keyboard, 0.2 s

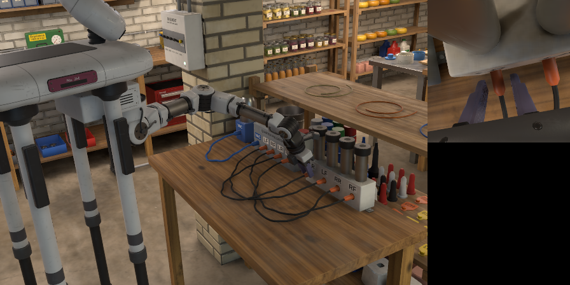R 310 800 1609, 36 91 21, 46 2 -89, 33. Base. Camera 858, -2 38 93, 100 6 0

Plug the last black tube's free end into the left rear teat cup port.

> a14 r21 s7
